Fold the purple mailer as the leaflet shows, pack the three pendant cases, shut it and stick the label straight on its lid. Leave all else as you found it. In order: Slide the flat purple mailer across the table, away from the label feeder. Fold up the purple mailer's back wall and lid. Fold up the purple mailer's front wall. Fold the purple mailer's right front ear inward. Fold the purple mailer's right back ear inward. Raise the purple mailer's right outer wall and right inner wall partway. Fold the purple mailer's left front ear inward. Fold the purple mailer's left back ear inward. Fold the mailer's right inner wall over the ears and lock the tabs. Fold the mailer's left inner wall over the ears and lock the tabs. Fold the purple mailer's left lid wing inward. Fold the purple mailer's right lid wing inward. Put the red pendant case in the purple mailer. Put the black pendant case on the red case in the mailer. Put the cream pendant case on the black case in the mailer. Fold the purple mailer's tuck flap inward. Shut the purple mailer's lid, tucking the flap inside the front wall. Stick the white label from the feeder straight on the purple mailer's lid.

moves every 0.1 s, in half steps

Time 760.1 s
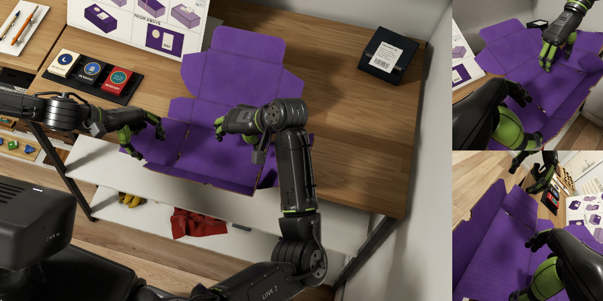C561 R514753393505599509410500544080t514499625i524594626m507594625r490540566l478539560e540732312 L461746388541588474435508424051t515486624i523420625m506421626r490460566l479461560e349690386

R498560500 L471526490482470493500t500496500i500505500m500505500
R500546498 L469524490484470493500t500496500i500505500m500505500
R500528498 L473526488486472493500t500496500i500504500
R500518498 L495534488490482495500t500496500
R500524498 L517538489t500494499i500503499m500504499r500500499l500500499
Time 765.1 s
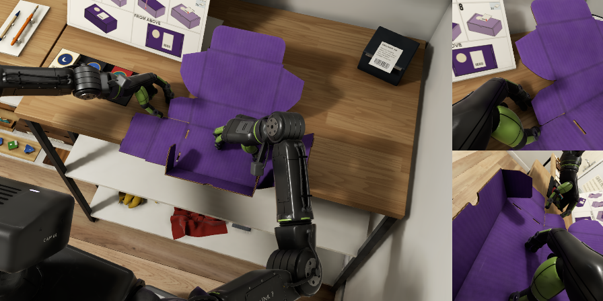C561 R513763393503599511410498544080t515498624i524593626m507593625r490541565l479539559e539736310 L468760426553581474455500411035t515478624i523428625m506428626r490460566l478461560e364693391

L525492480t501493499i500503500m500504499r500500499l501500499
L502482476t500498500i500501500m500502500r501500500l501500500
L494472466i500502500m500501500r501500500
L499470456r500500501e476496494
L515480451504500498500i501502500r499500500e492510497
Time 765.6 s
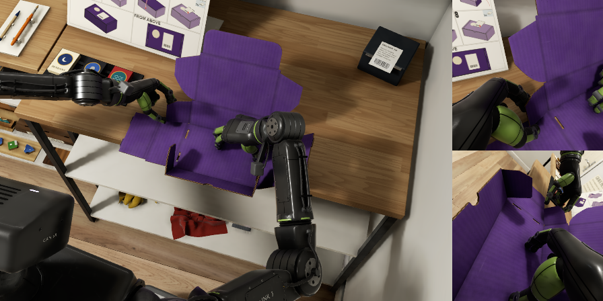C561 R513763393503599511410498544080t515498624i524593626m507593625r490541565l479539559e539736310 L470754417553581475456501410030t515475624i523430626m506431626r490460566l479461560e362694391

L531490452512500495500e502534498
L543500459523502490500e508558497
L548506471529502486500e517574493
L553512484529500484500e527582490
L554520496527500484500e535578488
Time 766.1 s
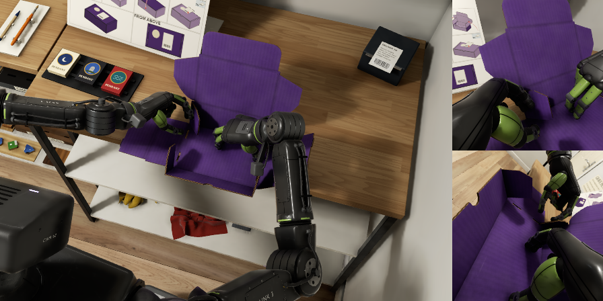C561 R513763393503599511410498544080t514498624i524593626m507593625r490541565l479539559e539736310 L482755410562578493457526413029t515476624i524432625m506431626r490460566l479461560e365709389

L550532507521500489500i500499500
L539536513512500495500
L521524510
L498504502498500500500m500497501
L466476494488500505500m500496501
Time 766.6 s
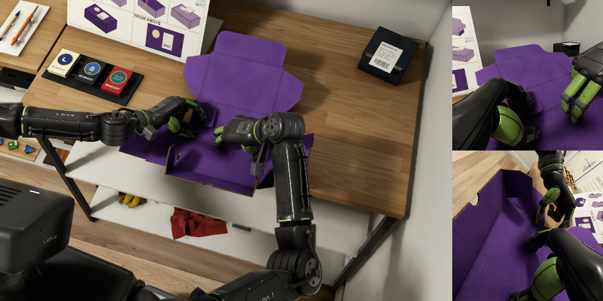C561 R513763393503599511410498544080t514498624i523594626m507593625r490541565l479539559e539736310 L488759411564577497458532415029t515475624i524431625m506431625r490460566l479461560e371719388

L444454492477500510500m500497501
L438460498471500514500
L441476506471500516500t500503500i500496500m500497500e467408510
L443478512471502516500m500498500e470408504
L451476513475502514500i500497500e478420500
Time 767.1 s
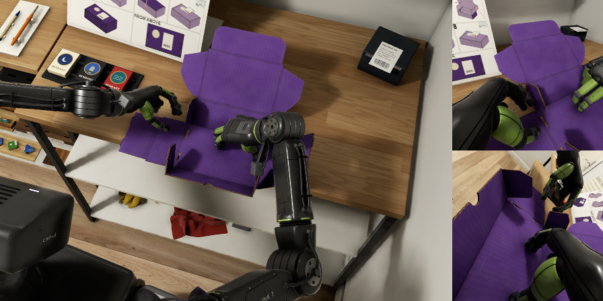C561 R513763393504599511410498544080t515498624i524594626m507593625r490541565l479539559e539735310 L471750411554581477456505410035t515478624i524428625m506428626r490460566l479461560e361697390

L472486506485500507500
hold
L502498500
hold
Lt500501500
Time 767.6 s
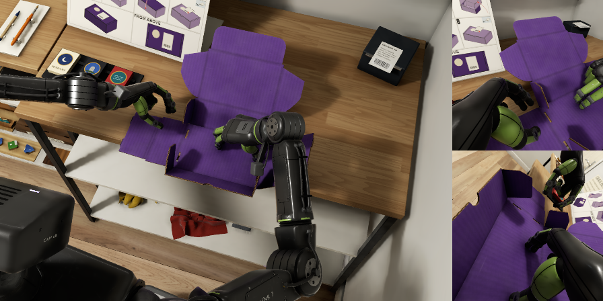C561 R513763393503599511410498544080t514498624i524594626m507593625r490541565l479539559e539736310 L469749411553581474456500410036t515478624i524428625m506427626r490460566l479461560e359692390

L502492504497498492500t500503500i500498500m500498500
L503478510492496477500t500501500i500499500m500499500
L503470514490494469500t500504500i500496500m500496500
L503468514488494467500t500501500i500499500m500499500
L507470513488494467500t500505500i500496500m500496500
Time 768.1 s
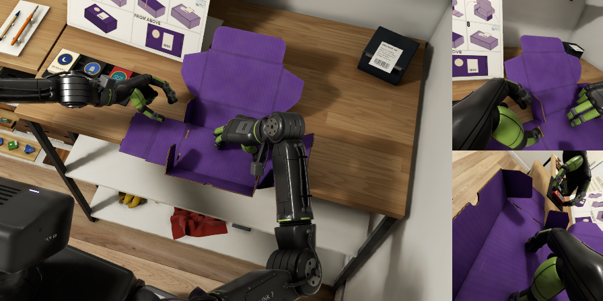C561 R513763393503599511410498544080t514498624i524594626m507593625r490541565l479539559e539736310 L470742414571564471460503409042t515481624i524425625m506425626r490460566l479461560e354697388

L511474513488494465500t500501500i499500500m500500499
L519484511488494465500t500506500i500495500m500495500
L532496506488492467500t500501500i500499500m500499500
L540506505488492467500t500506500i500493500m500493500
L542508505490494467500t501500500i500499500m500499500
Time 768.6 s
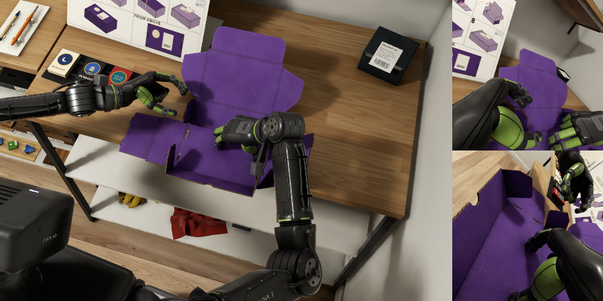C561 R513763393503599511410498544080t514498624i524594626m507593625r490541565l479539559e539736310 L479739416589535470466505406053t515487624i524419626m506419625r490460566l479461560e355715384

L540510505490494469500t500507500i500493500m500493500
L536510502490492473500t500501500i500499500m500499500
L522512500489494483500t500507500i500493500m500493500
L508514497488496493500t500501500i500499500m500499500
L502514496490498501500t500508500i500493500m500493500
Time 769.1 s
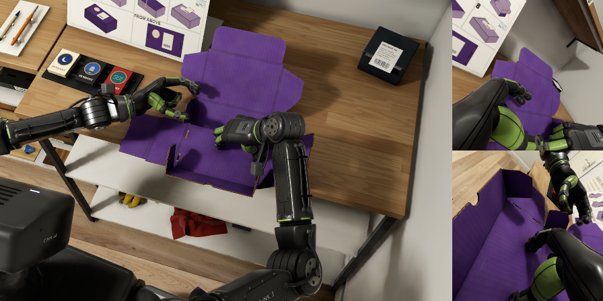C561 R513763393503599511410498544080t514498624i524594626m507593625r490541565l479539559e539736310 L485742415594517472471500404064t515492625i524414626m506414626r490460566l479461560e362733378

L500516496492498503500t500502500i500499500m500499500
L499512492494498502500t500508500i500493500m500493500
L497508486494498502500t500502500i500498500m500498500
L495504482496500502500t500507500i500493500m500493500
L493504481498500502500t500502500i500498500m500498500
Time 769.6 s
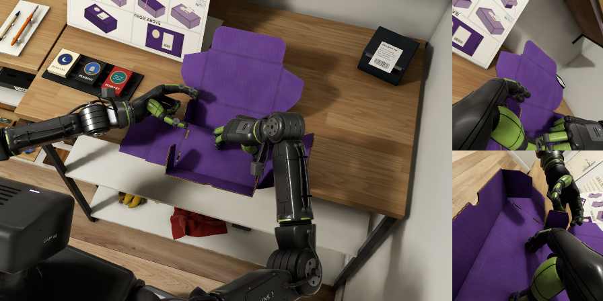C561 R513763393503599511410498544080t514498624i524594626m507593625r490541565l479539559e539736310 L484744412594517472472495404079t515500625i524406626m506406626r490460566l479461560e361735376

L493502479t500507500i500494500m500493500
L493498479t500503500i500498500m500497500
L493494479t500506500i500494500m500494500e488504493
L495494480t500503500i500497500m500497500
L496494478t500505499i500495499m500494500
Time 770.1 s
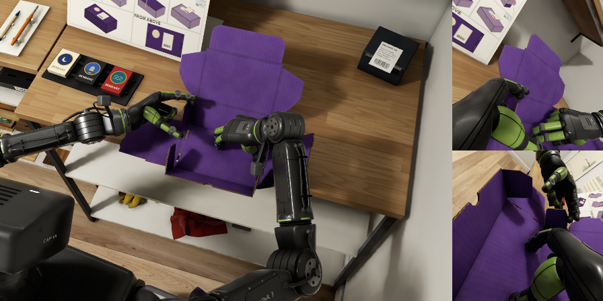C561 R513763393503599511410498544080t514498624i524594626m507593625r490541565l479539559e539736310 L483743406594518472473495404093t515507624i524399626m507399626r490460566l479461560e358738373

L494496474t500502500i500498500m500498500
L490498469t501504499i500495499m500495500
L490498467
L490502465m499497499
L489506463
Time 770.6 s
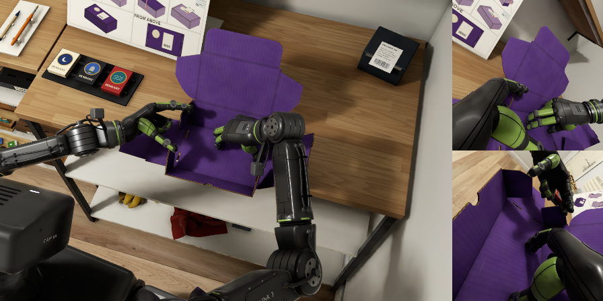C561 R513763393503599511410498544080t514498624i524594626m507593625r490541565l479539559e539736310 L480743397594518472473495404096t515512623i524394624m507392625r490460566l479461560e355743367

L494512472504502498500t500501500
L501516486512504497500
L506516494516504495500m498501501
L508518499518504495500t500497501i500502501m498503501
L508516501512502495500m498504501
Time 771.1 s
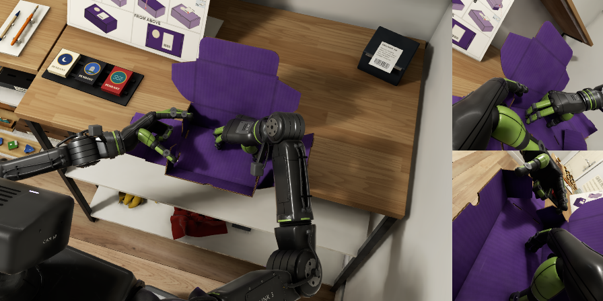C561 R513763393503599511410498544080t514498624i523594626m507593625r490541565l479539559e539736310 L480746393594517471470509405096t520512623i524395625m507393625r490460566l479461560e355747362

L504512504506500498500t497497501i500503501m498503500
L503510508t494496501i500504501m499505500
Lt494495501i500502501m499502500
L501508508500500500500t494490502i500504501m500505501r500500497l500500498
L501508508t494486503i499507502m499507501
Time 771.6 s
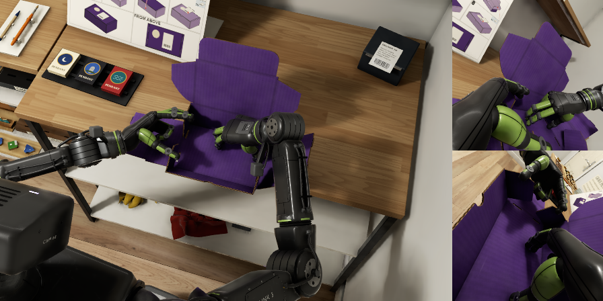C561 R513763393504599511410498544080t514498624i523594626m507593625r490541565l479539559e539736310 L481746394594517472470511405089t522503626i524400626m507399626r490460565l479461559e355748362

L503510508t493488502r500500497l501500497
L503508508502500500500r500500497l501499497
L503508508i500502500
L503508508t494499500m499501500r500500497l500500498
L503508508t494499499i500501499r500500497l500500498
